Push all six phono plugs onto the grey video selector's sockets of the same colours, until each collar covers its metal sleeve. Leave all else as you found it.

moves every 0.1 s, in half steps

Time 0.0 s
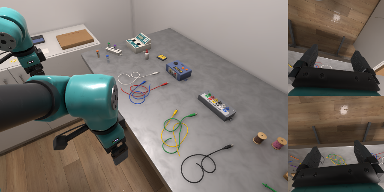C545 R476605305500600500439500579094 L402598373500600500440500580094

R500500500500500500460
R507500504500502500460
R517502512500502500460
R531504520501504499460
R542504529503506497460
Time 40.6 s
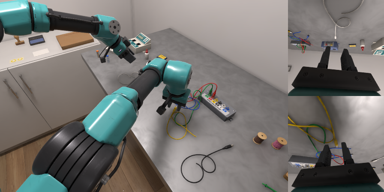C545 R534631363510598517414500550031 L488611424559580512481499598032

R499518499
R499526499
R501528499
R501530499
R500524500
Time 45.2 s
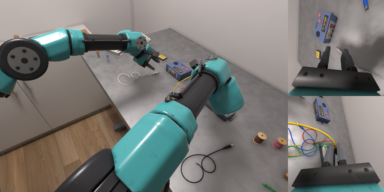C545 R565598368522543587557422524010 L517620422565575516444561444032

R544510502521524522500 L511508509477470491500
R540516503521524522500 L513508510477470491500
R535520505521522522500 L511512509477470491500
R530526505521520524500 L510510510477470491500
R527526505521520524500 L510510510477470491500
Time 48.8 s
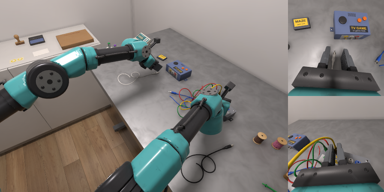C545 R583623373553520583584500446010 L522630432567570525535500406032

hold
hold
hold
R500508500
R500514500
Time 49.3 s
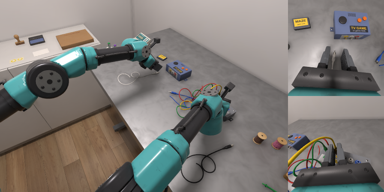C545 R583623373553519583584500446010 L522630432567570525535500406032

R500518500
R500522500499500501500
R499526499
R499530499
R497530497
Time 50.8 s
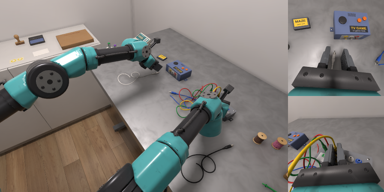C545 R583626373552520583585500447010 L522630432567570525535500406032

hold
hold
R500500500
R500500500
hold
hold
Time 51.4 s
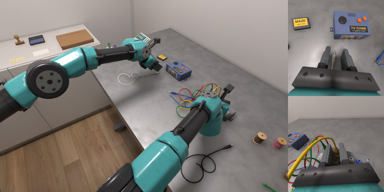C545 R583625373552520583585500447020 L522630432567570525535500406032

L500508500500502500487
L501518501500504500500
L501528501
L501530501500502500500
L501528501
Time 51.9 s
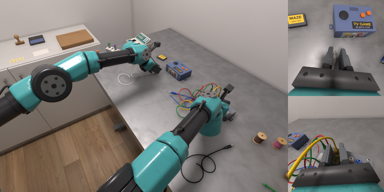C545 R583625373552520583585500447020 L523636432568570523533500405019

L500524500500502500500
L500514500
L500510500
L500504500
hold
L500504500500500500481
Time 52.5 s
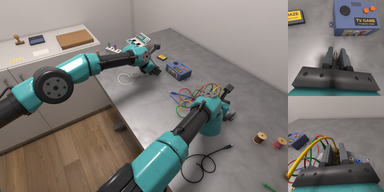C545 R583625373552520583585500447020 L523638432568570523532500405019

hold
hold
hold
hold
hold
R497498497497498500500 L499496496500502500500
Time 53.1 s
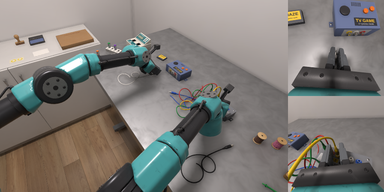C545 R583625373552520583585500447020 L523638432568570523532500405010

R493496493494496500500 L497488491500506503500
R492492489489492497500 L497476483501510504500
R490492484483488494500 L497468477504516504500
R490488479479484487500 L493462467504522507500
R495488474478482483500 L491464459504528510500
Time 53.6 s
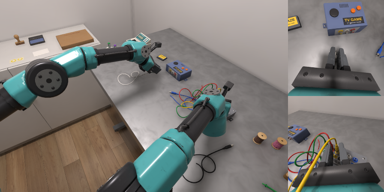C545 R581623369546527584589489455020 L522632427568572516520503402010

R499486470476482481500 L487466449503534511500
R503486469475480480500 L481470440503536511500
R508486468476480478500 L477476436501536510500
R510488468478482477512 L474484436500538511500
R512488469478482477500 L473494435498538510500
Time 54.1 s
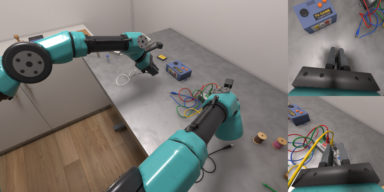C545 R582619361538538585590463477020 L517625411562578497487506401010

R512490469478482477500 L471496433497538508500
R510488468479482478500 L470502432497540508500
R509488466478482480500 L470506432496540507500
R505492465476480481500 L471510433496538504500
R502492462475480480500 L470514435494538503500
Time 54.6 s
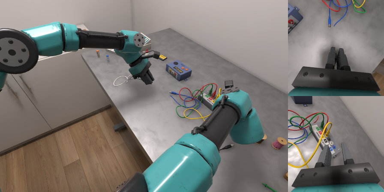C545 R584617352531549582582443503032 L509625393552581474452503412010

R498494460476480481500 L471516436493538501500
R495496460475478483500 L470522437492540500500
R492496460473476484500 L471524439492538500500
R486498463475476485500 L474526442490536498500
R486498463475476485500 L475528446489536494500
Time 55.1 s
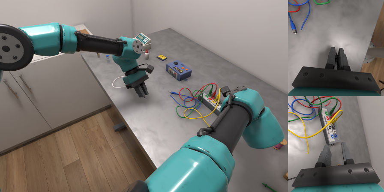C545 R583615341524562574568434534032 L501631376540578452425498434010

R485500464473476487500 L478528452489534491500
R484502466473476487500 L481526460490530493500
R483502469475474485500 L485522467492526494500
R486504469475474488500 L488516476493518493500
R486508469475474488500 L492510483494512494500
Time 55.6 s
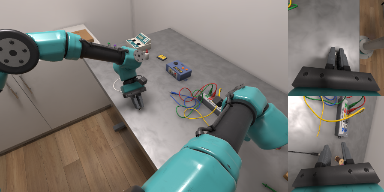C545 R578616332516577562547439563032 L496637366531571437410500456010

R488510470475474488500 L494506491
R488512473475474488500
R490516476475474488500 L500502500500502500500
R493518479476474490500 L500500500500502500540
R495522483476474490500 L500500500500500500540
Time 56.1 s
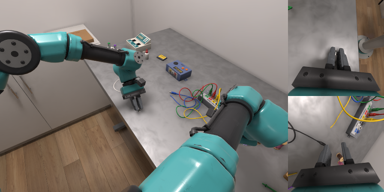C545 R576620324512588546522452585032 L495638364529570435409500459015

R495522486476474490500 L500500500500500500540
R496522490476474490500 L500500500500500500532
R499522493476476490500
R499524493475476491500
R500522492476474493500
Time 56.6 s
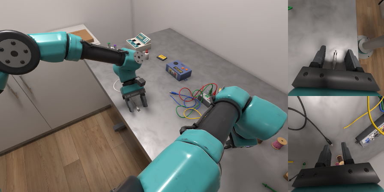C545 R575626321511595528497472596032 L495638364529570435409500459056

R502520493477474491500
R502520493477476491500
R502516493477478491500
R502514493479480493500
R500508494483484494500
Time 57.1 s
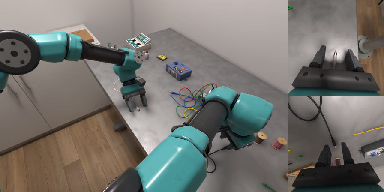C545 R575630319514598510473494596032 L495638364529570435409500459056

R500508497487488496500
R501504499493494498500
R501502499497498500500
R500500500
hold
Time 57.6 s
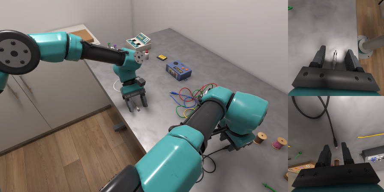C545 R575631319515599505468500595032 L495638364529570435409500459056

hold
hold
R501508499500500500485
R500516497
R500524497500502500500
R501528499
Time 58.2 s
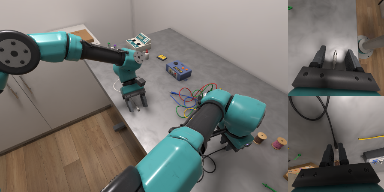C545 R575634318515599505468500595017 L495638364529570435409500459056

R500528500
R500522500
R500514500
R501508499
hold
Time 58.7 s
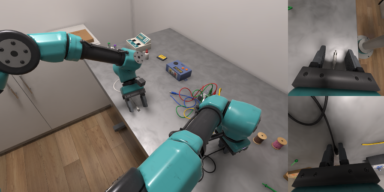C545 R575639318515599505468500595017 L495638364529570435409500459056

R500504500500500500483
hold
hold
hold
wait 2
R500500500501502501500 L500488500500498500500
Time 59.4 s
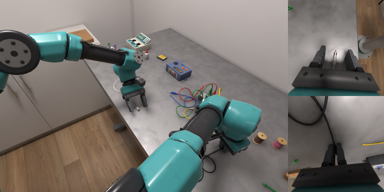C545 R575639318515599505469500595010 L495638364529570435409500459056

R500496500504504501500 L500472503500494500500
R500490503511508503500 L503454509501488501500
R499484504515512504500 L510442516503480503500
R499480504521518507500 L528436526504474501500
R498476507525520509500 L550442537504468501476
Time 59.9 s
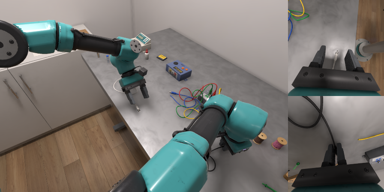C545 R575636319513598515478488597010 L498625368538571441416500446056

R500472508527522510500 L573456549504464501500
R500472511528524512500 L588474556504462499500
R501470510528526512500 L598492558501460496500
R503470511528524512500 L600506557500460494500
R503470514528524512500 L593522549499462493500
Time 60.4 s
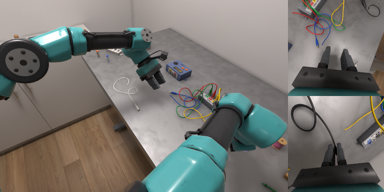C545 R575629322509592537502462593010 L522619383556572459440502420032

R505472517528526512500 L586532539494462491500
R507470518528524512500 L569536528494464491500
R508472520530524513500 L553538521494468491500
R508474523528524515500 L535528513494474491500
R511478526527524513500 L524524507496480493500
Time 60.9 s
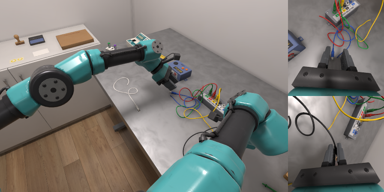C545 R577621327510581558529442576010 L538628390571566475466500406032

R512480527527524513500 L514514503499488496500
R514482528527524513500 L507510502
R515486533528524515500
R516488534528524515500
R516492534528524515500
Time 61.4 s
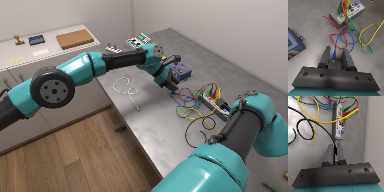C545 R581617336515565574552431550010 L540630390573564478472500404032

R518492533528524515500 L501500499
R516496534528522515500
R516496537527522516500
R514498540528522517500
R511498540528522517500
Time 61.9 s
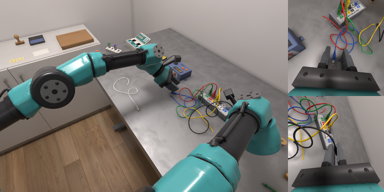C545 R585615346524548585571432518010 L540630390573564478472500404032

R509500538528522517500
R506502541527520519500
R504504541528518520500
R499504540527518522500
R495506538525518523500
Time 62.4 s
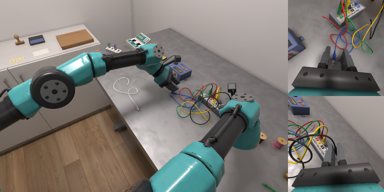C545 R587616357534531589583446488010 L540630390573564478471500404032

R492508538527518524500
R492508532524516524500
R491508528522516526500
R493506521522516526500
R497508514522516529500
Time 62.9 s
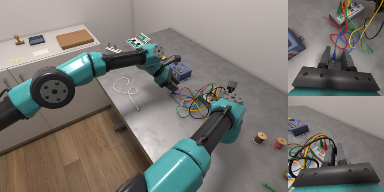C545 R585618365542520589589472464010 L540630390573564478471500404032

R500506508521516527500
R500502506517514523500
R501502501514512520500
R503500500510510516500
R503500500506506509500
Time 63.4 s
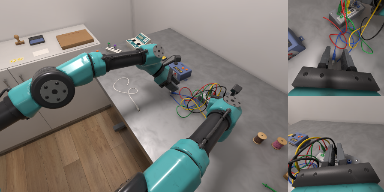C545 R585619366549516585587498450010 L540630390573564478471500404032

hold
R500500500501500501500
R500500500
hold
hold
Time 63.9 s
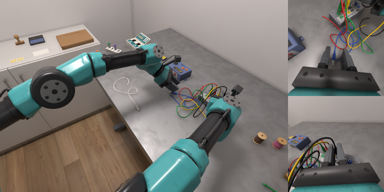C545 R585619367550516585586500450010 L540630390573564478471500404032

hold
hold
R501502504
R503504506
R504506507
